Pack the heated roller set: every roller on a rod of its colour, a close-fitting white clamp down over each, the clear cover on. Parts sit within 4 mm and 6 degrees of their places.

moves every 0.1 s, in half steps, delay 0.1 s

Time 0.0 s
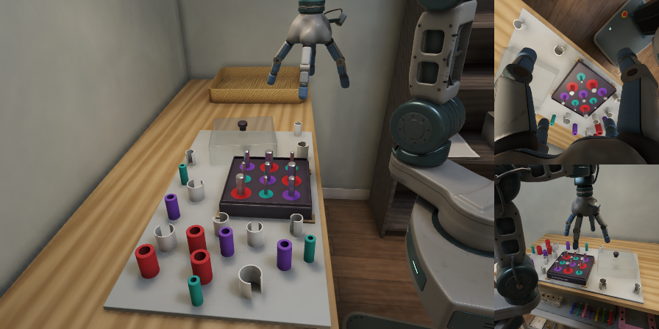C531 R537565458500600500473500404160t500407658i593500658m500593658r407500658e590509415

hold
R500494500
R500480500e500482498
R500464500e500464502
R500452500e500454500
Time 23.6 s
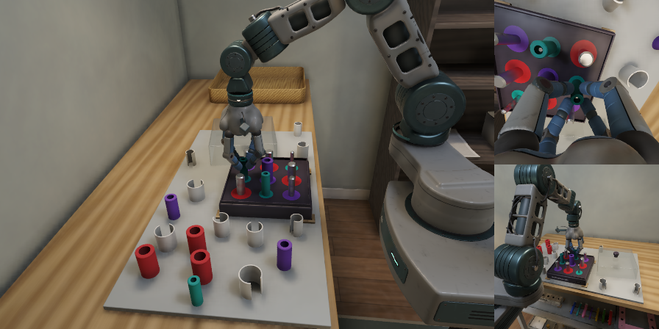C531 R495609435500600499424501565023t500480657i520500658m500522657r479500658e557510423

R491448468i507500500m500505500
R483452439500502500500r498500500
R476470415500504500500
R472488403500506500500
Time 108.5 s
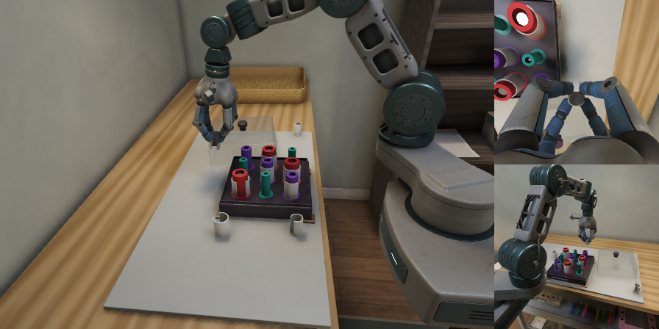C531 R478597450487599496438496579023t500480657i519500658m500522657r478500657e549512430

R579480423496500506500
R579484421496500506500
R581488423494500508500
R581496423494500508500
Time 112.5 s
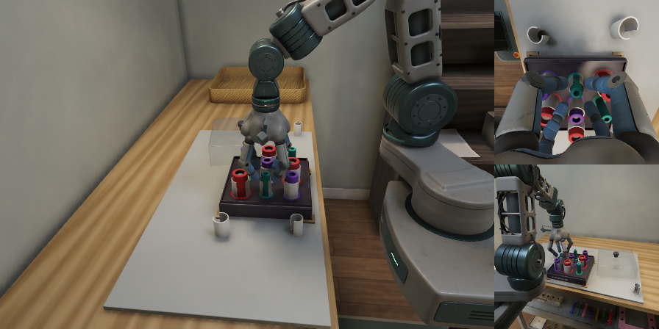C531 R508604419499600501439498579046t500468657i532500658m500532657r467500657e569501415

R532462589500506498500
R538484602500506498500
R540498606500506500500e521508529
R538506606500506500500
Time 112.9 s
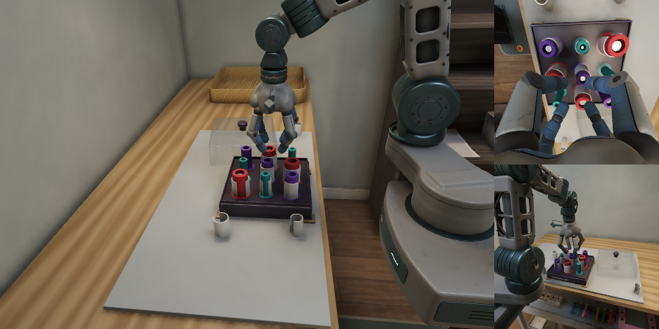C531 R515596438500600501443499582046t500468657i533500658m500532657r467500657e577500419

R540512606500506500500
R538514606500506500500
R538516606500508500500
R538520606502508500500
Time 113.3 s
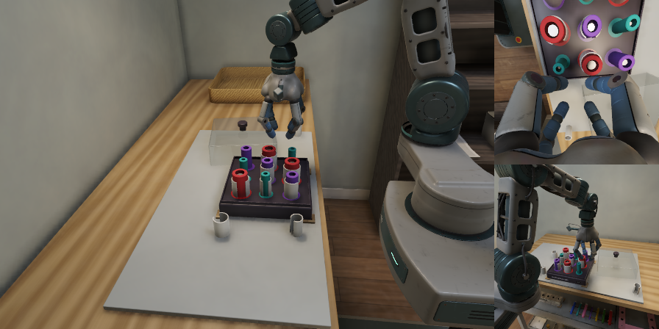C531 R523599461500600500446500584046t500468657i533500658m500532657r467500657e579502426

R536522604502506500500
R536524604502506500500
R538526604502506500500
R538528604502506500500e495536560
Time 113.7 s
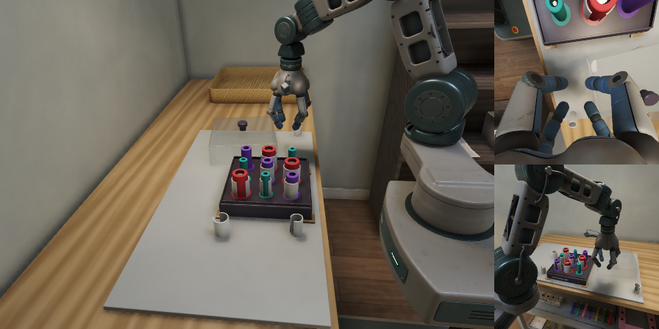C531 R530604483500600500451500587046t500468657i533500658m500532657r467500657e577506436

R536530604500506500500e497540562
R538532602500508500500e495544564
R534534602502506500500e495546562
R528534587502506500500e496546556
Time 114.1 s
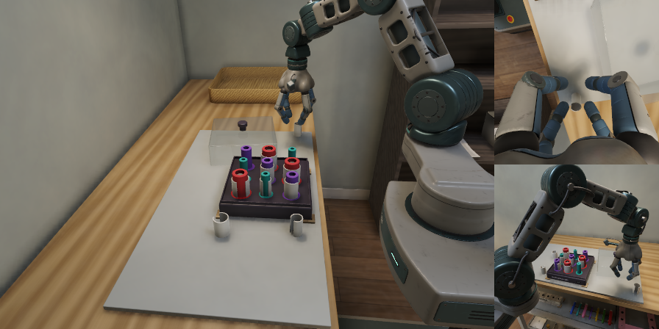C531 R538610505500600499455501589046t500468657i533500658m500532657r467500657e576514450

R523532565e496538544
R512524539502502500500e497526528
R503510516
hold
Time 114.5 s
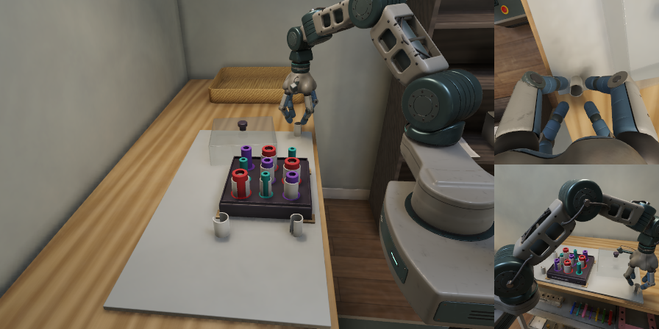C531 R542616517500600499457501590046t500468657i533500658m500532657r467500657e575523460

hold
hold
R500514498500502500500t500505500i495500500m500495500r504500501
R500528498500504500500
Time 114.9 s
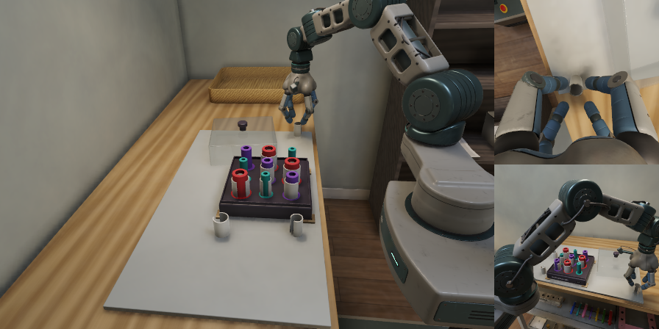C531 R542616518500600500457500590046t500468657i533500658m500532657r467500657e575523460

R500534500t500505500i495500500m500495500r504500500
R500530500t500505500i495500500m500495500r506500500
R500518500502502500500t500505500i495500500m500495500r506500500
Rt500505500i495500500m500495500r505500500
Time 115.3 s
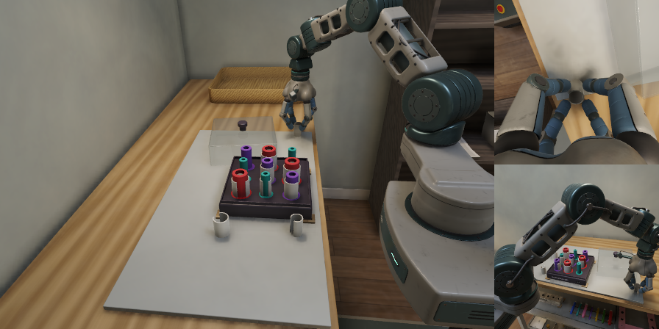C531 R542623517500600500459500591033t500475657i526500658m500526657r473500658e574525461

Rt500505500i495500500m500495500r506500500
Rt500505500i495500500m500495500r506500500
Rt500500499i495500500m500499500r506500500
R500496498t500502499i497500499m500497499r503500499
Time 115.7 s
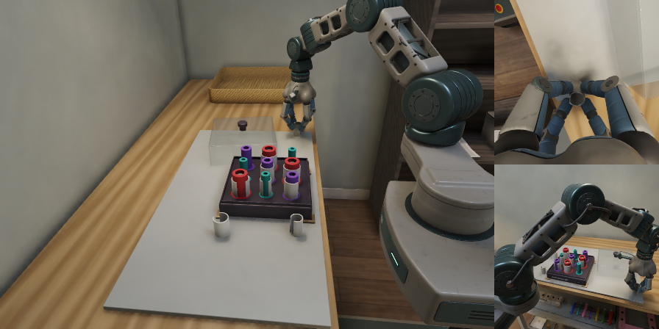C531 R542623518500600500459499591025t500479658i522500658m500522658r478500658e574525461

R496478494498498498500t500505497i493500496m500492496r508500496
R491454486t500509497i488500494m500487494r512500493
R473440465496496496500i487500494m500486494r513500493
R459438438494494494500t500508497i488500494m500487494
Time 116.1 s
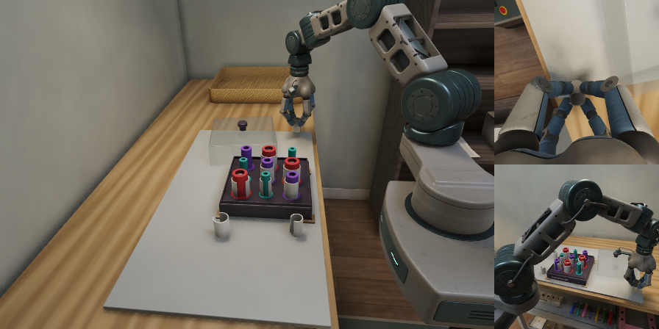C531 R541617515501600500459501591023t500480657i521500657m500522658r479500658e574523459

R447446422494492494500
R443452418494492494500
R444460416494492494500e478478457
R442464413494494494500e478482459
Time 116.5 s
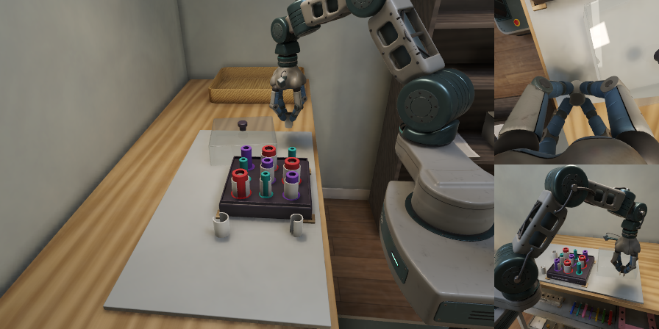C531 R530606499505600496454506588023t500480657i520500657m500521657r479500657e570515450

R444468412494494494500e474484463
R442470411494492494500e469486465
R440474411492492494500
R440476411492492494500t500507497i490500495m500489495r511500495
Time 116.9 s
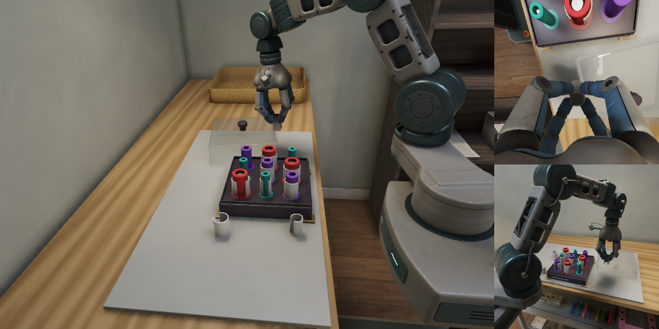C531 R518599480510599493449511585023t500480657i520500657m500521657r479500657e565512441

R440478411494494494500i489500495m500488495r512500495
R440482409494492494500i490500495m500489495r511500495
R440484409494492494500t500506498i491500496m500491496r509500496
R440486409494492494500t500507497i490500495m500489495r511500495
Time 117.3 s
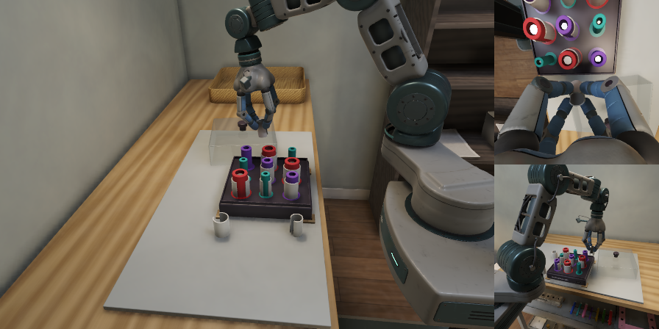C531 R506594461515598490445517582023t500480657i521500657m500521657r479500658e558510434

R438492409494494494500t500506498i491500496m500491496r510500496
R442498411494494494500t500507497i490500495m500489495r511500495
R455510432494494494500i489500495m500488495r512500495
R468518455t500508496i488500495m500487494r513500494
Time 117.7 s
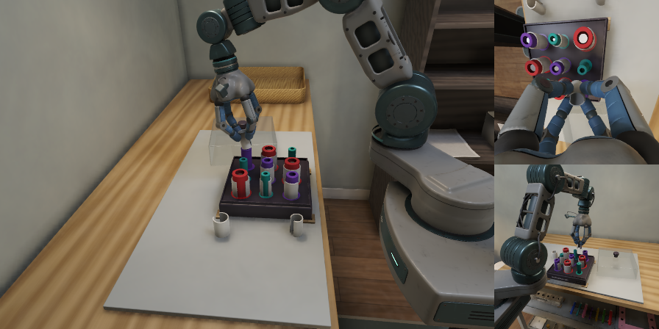C531 R494593442521597488442522579023t500480658i521500657m500521657r479500658e547510427

R485514479496498500500
R496506494t500505498i492500497m500491496r509500496
Ri492500496
hold
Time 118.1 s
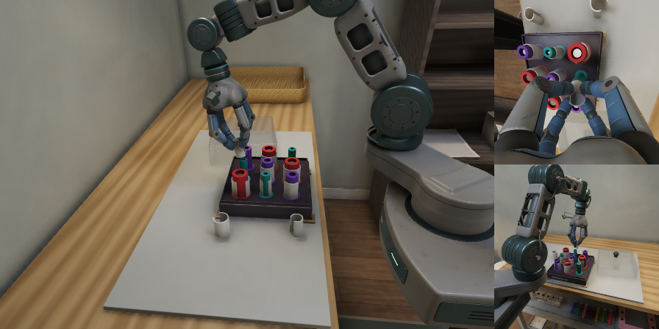C531 R491596437522597486441524577023t500480657i521500658m500521657r479500658e542511426

hold
R502508498e502506506
R502514498
R506512496
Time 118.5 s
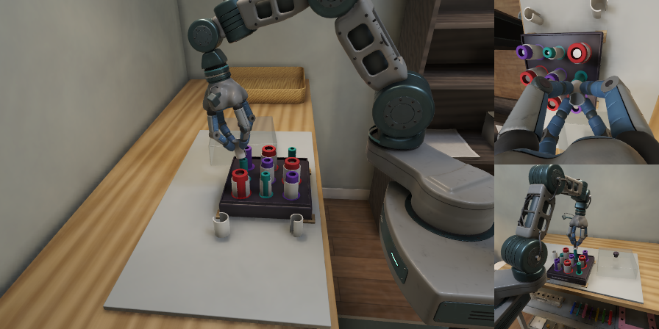C531 R491597437522597486441524577023t500479657i521500657m500521657r479500658e543511426

R508508492500500502500
R510508492507500512500
R512512493515500525500
R514524493519500531500
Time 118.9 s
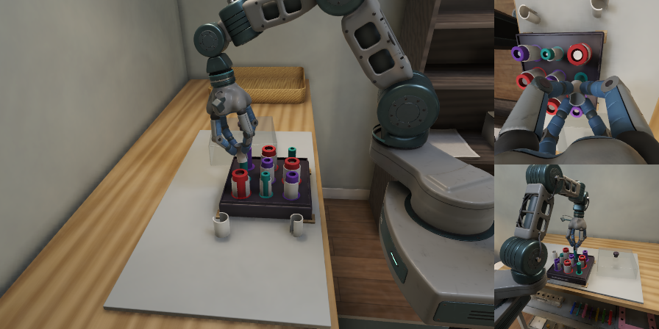C531 R493599436516598489440518578023t500479657i521500657m500521657r479500658e546510426

R512538495519500529500t500507497i490500496m500489495r511500495
R506550498511500516500i489500495m500488494r512500494
R502554498506500506500t500508496i488500494r513500493
R500544500r513500494
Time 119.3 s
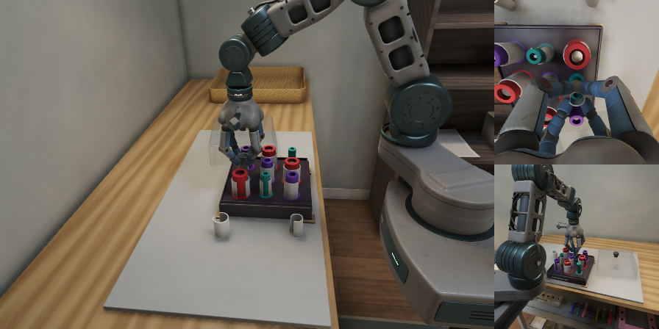C531 R495608435500600499439500579023t500480657i521500657m500521657r479500657e556506422

R500526498
R500510500i488500495
R500504500
Rt500505498i492500497m500491496r509500496
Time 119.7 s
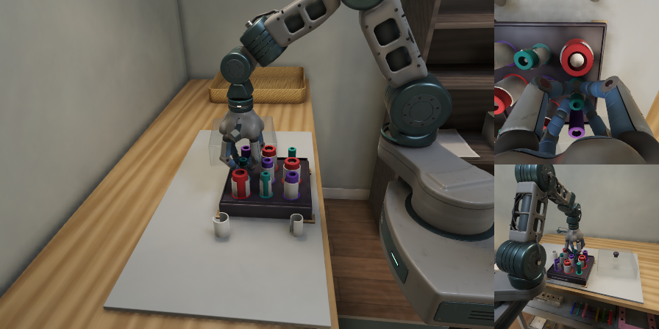C531 R494613435500600500439500579023t500480657i521500657m500521657r479500657e554508422

hold
hold
Rt500503499i496500498m500495498r505500498
R500502500t500501500i499500500m500499500r501500500
Rt500498500i502500500m500502500r498500500
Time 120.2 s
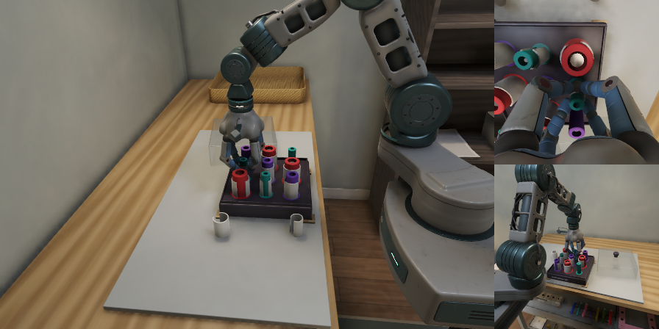C531 R495613435500600500439500579024t500479657i521500658m500522657r478500658e554508422

R500496500t500496500i504500500m500504500r496500500
R500478500t500489499i511500499m500511499r490500499
R498456496500502500500t500485500i514500500m500514500r486500500
R495436484500510500500t500489500i511500500m500510500r489500500
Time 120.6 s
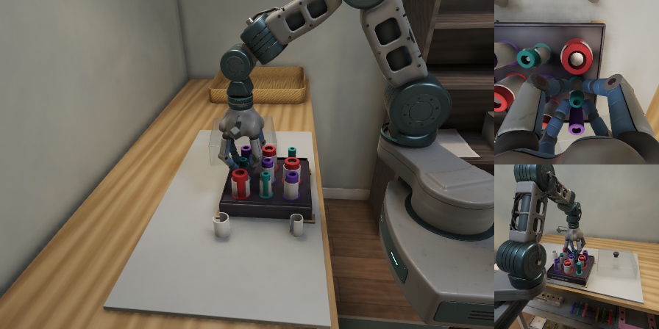C531 R494610435500600500439500579038t500472657i528500657m500529657r472500657e554507422

R487430467500520500500r494500500
R478448441500526500500t500499500
R471476421498530498500
R468500411498530498500e475504473
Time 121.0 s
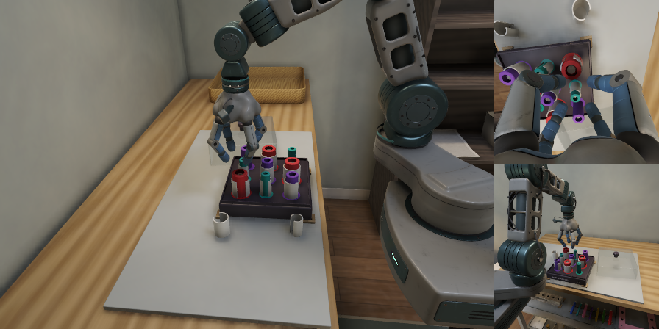C531 R491598426499600500451499587054t500463657i536500658m500536657r464500657e558504418

R466514410500530500500e469508473
R470526413500530500500
R470538417500530500500
R471554425500530500500
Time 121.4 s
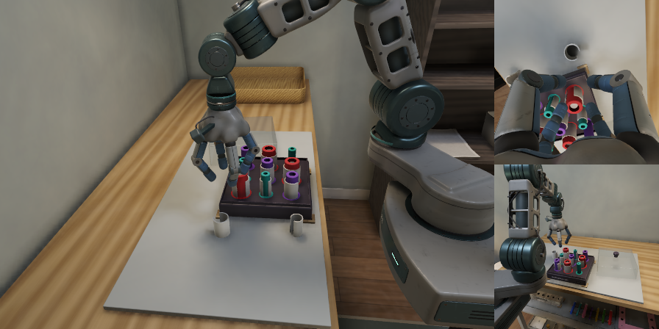C531 R485602407500600500472500596054t500463657i536500658m500536657r464500657e551505412

R477562435498528500500
R486558457498524502500
R493546478500518502500
R498526492
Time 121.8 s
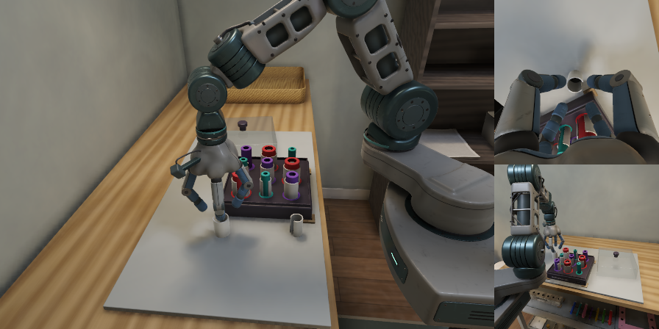C531 R481614396500600500491500600054t500463657i536500658m500536657r464500657e541508406

hold
hold
hold
hold
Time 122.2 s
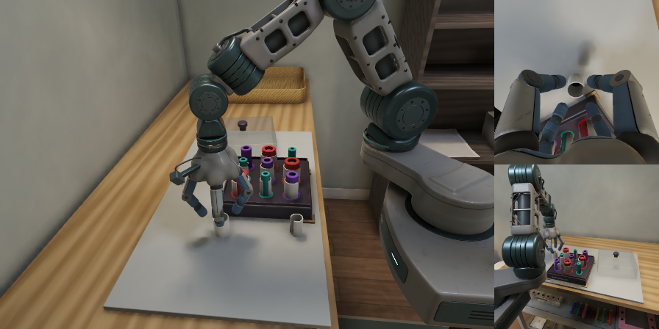C531 R481616395500600500493500600054t500463657i536500658m500536657r464500657e539509405

R500516500t500504500i495500500m500495500r505500500
R500530500
R500534500t500504500i495500500m500495500r505500500
R500528500t500504500i495500500m500495500r505500500
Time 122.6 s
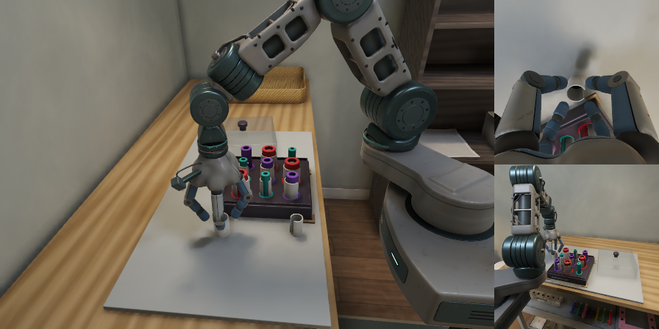C531 R481620395500600500493500600047t500467657i533500658m500532657r467500657e538510404

R500518500t500504500i495500500m500495500r505500500
Rt500504500i495500500m500495500r505500500
Rt500504500i495500500m500495500r505500500
Rt500504500i495500500m500495500r505500500
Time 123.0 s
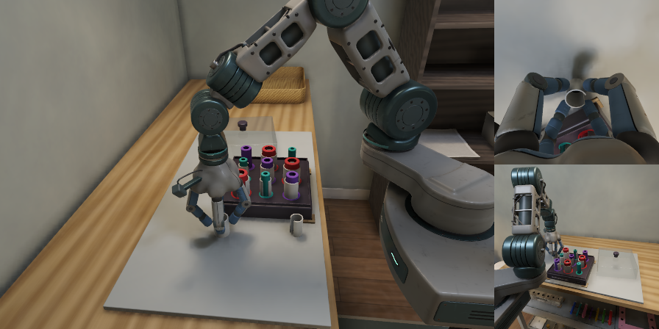C531 R481623395500600500493500600036t500472657i527500658m500527657r473500657e536512404

Rt500504500i495500500m500495500r505500500
R500496502t500501500i497500499m500497499r503500499
R502474500t500504498i492500496m500493496r508500496
R502448502t500507496i488500494m500488494r512500494
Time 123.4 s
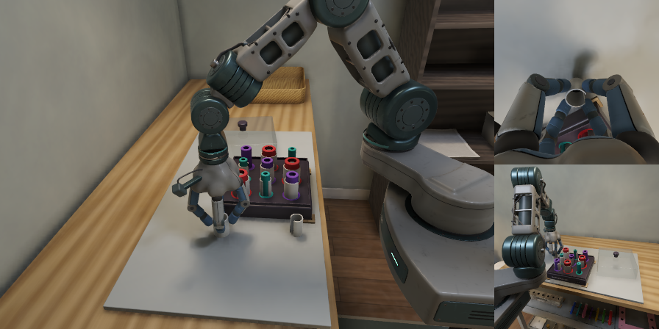C531 R481622395500600500493500600033t500473658i526500658m500525658r474500658e536512404

R504420508500492504500t500508496i487500494m500488494r513500494
R507404520500482506500t500507497
R516404541502476508500
R521416561502476510500
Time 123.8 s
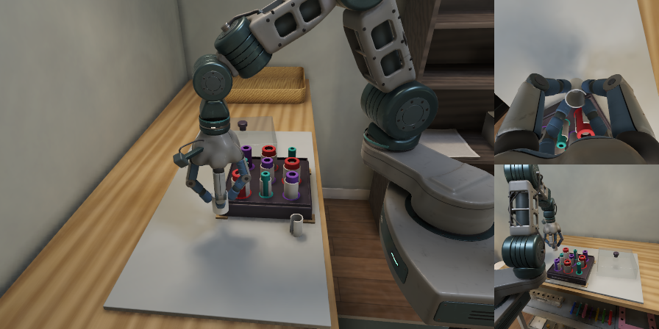C531 R482605398496600500485500599031t500474657i525500657m500524657r475500657e545506406

R529432579502476508500
R534448592502474508500
R534464598502474508500
R536474602502476508500e557500534
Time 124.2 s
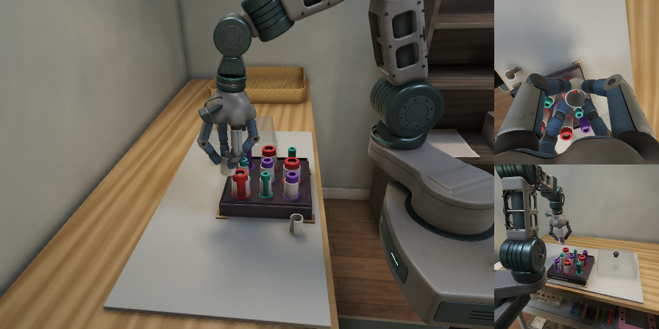C531 R488592415489599500467497594031t500474657i525500657m500524657r475500657e561501413

R536486604502476508500
R538496606502476510500
R536508604502476510500
R534518598502476508500
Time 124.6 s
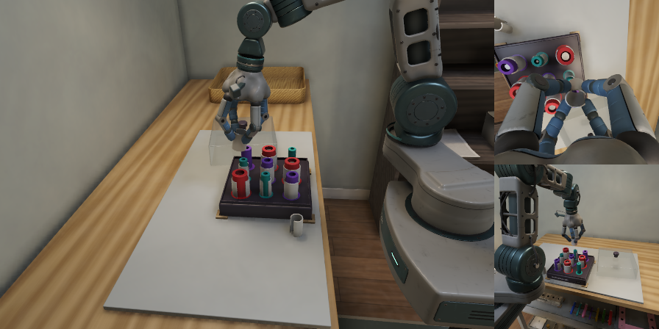C531 R495589437482598498451493587031t500474657i525500657m500524657r475500657e571501420

R527528575500480508500
R516532547500486506500
R507524520
hold
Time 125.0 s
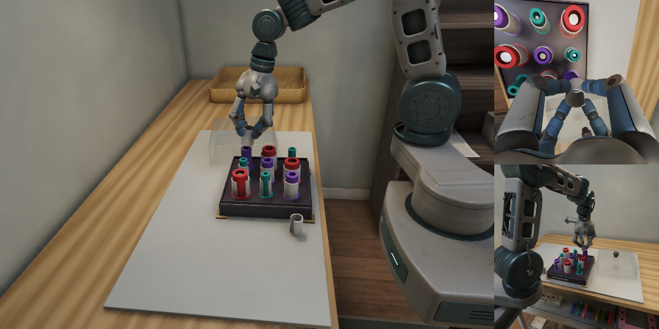C531 R499595451478597495440491580031t500474657i525500657m500524657r475500657e574503426

R500500500502500500500
hold
hold
R500508500
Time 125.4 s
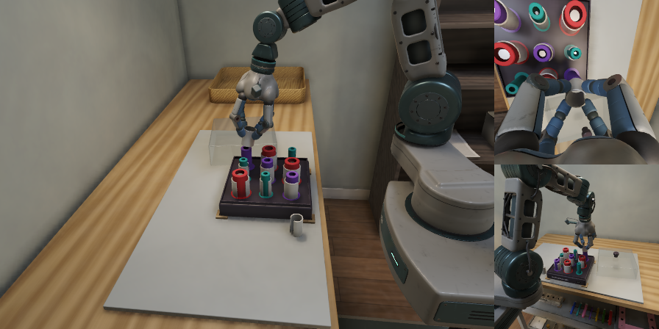C531 R499595452478597496440490580031t500474657i525500657m500524657r475500657e574503427

R500516500498500502500
R496514498
R492506498500500498500
R488506497503500488500
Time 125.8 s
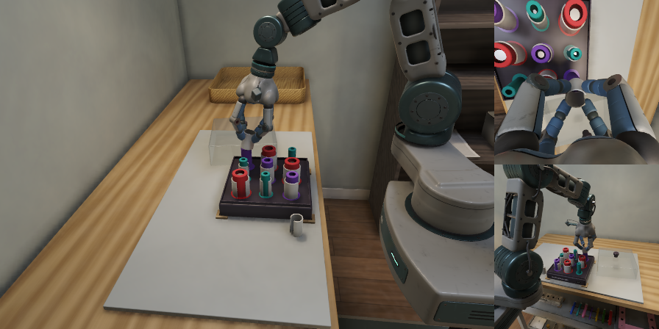C531 R499598452477597495440490580031t500474657i525500657m500524657r475500657e573503427

R486514497505500476500
R486528497505500470500
R486540497505500472500
R492552498505500482500
